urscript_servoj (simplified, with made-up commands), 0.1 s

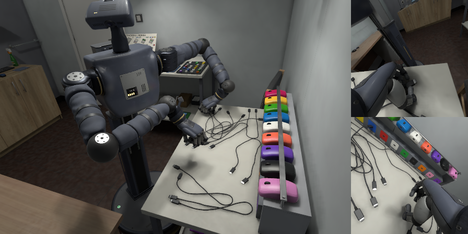R joints 73 13 -93 118 -144 84 -102, 399 90 82, 0 0 -100, 87 49 0, 12, tips 17 27 106, 18 66 108, 6 43 74, -10 40 66, -21 39 59. L joints 87 105 -125 115 -74 82 63, 142 438 -4, -19 9 -98, 55 83 -3, 11, tips 18 -29 106, 17 -66 108, 6 -43 74, -10 -40 66, -21 -39 60. Torso joints 688. Base. Camera 947 -410 672, -69 51 -51, 63 77 -8
right: servoj([1.2689, 0.2227, -1.6165, 2.0654, -2.5087, 1.4588, -1.7864])
right: rq_move(222)
right: set_thumb([0.017, 0.027, 0.106])
right: set_index([0.018, 0.066, 0.108])
right: set_middle([0.006, 0.043, 0.074])
right: set_ring([-0.010, 0.040, 0.066])
right: set_little([-0.021, 0.039, 0.059])
left: servoj([1.5193, 1.8301, -2.1857, 2.0085, -1.2956, 1.4306, 1.1037])
left: rq_move(227)
left: set_thumb([0.018, -0.029, 0.106])
left: set_index([0.017, -0.066, 0.108])
left: set_middle([0.006, -0.043, 0.074])
left: set_ring([-0.010, -0.040, 0.066])
left: set_little([-0.021, -0.039, 0.060])
set_torso([0.688])
set_base([0.000, 0.000, 0.0000])

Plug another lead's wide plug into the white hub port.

right: servoj([1.2686, 0.2227, -1.6169, 2.0645, -2.5090, 1.4579, -1.7867])
right: rq_move(223)
right: set_ring([-0.010, 0.040, 0.067])
left: servoj([1.4947, 1.7979, -2.1665, 2.0069, -1.2783, 1.4107, 1.1192])
left: rq_move(226)
left: set_thumb([0.017, -0.028, 0.106])
left: set_index([0.017, -0.065, 0.108])
left: set_little([-0.021, -0.039, 0.059])
set_base([0.000, 0.000, 0.0003])
